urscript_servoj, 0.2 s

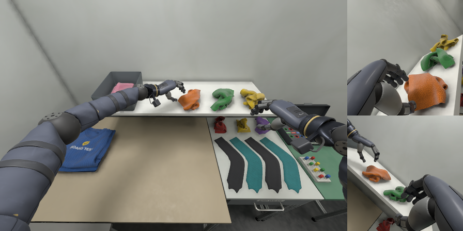R joints 3 44 23 138 55 -71 9, 471 -300 522, 50 15 -85, 82 25 52, 34, tips 15 22 124, 21 71 125, 4 71 125, -13 72 121, -27 74 109. L joints 78 19 -88 55 -22 22 100, 737 -31 443, 35 -54 -77, -40 65 -64, 44, tips 15 -17 124, 21 -76 125, 4 -76 125, -13 -77 121, -27 -79 109. Torso joints 938. Base. Head 0 43. Camera 133 0 855, 73 0 -68, 0 -100 0
servoj([0.0523, 0.7659, 0.3964, 2.4146, 0.9678, -1.2376, 0.1618]) # right
rq_move(164) # right
set_thumb([0.015, 0.022, 0.124]) # right
set_index([0.021, 0.071, 0.125]) # right
set_middle([0.004, 0.071, 0.125]) # right
set_ring([-0.013, 0.072, 0.121]) # right
set_little([-0.027, 0.074, 0.109]) # right
servoj([1.3619, 0.3382, -1.5418, 0.9638, -0.3922, 0.3761, 1.7460]) # left
rq_move(138) # left
set_thumb([0.015, -0.017, 0.124]) # left
set_index([0.021, -0.076, 0.125]) # left
set_middle([0.004, -0.076, 0.125]) # left
set_ring([-0.013, -0.077, 0.121]) # left
set_little([-0.027, -0.079, 0.109]) # left
set_torso([0.938])
set_base([0.000, 0.000, 0.0000])
set_head([-0.0014, 0.7489])

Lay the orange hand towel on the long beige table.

servoj([0.0532, 0.7660, 0.3949, 2.4144, 0.9669, -1.2378, 0.1625]) # right
set_ring([-0.013, 0.071, 0.122]) # right
servoj([1.3438, 0.3310, -1.5213, 0.9459, -0.3884, 0.3871, 1.7253]) # left
rq_move(99) # left
set_thumb([0.015, -0.009, 0.124]) # left
set_index([0.021, -0.085, 0.125]) # left
set_middle([0.004, -0.085, 0.125]) # left
set_ring([-0.013, -0.085, 0.121]) # left
set_little([-0.027, -0.086, 0.109]) # left
set_base([0.000, 0.000, 0.0001])
set_head([0.0013, 0.7496])
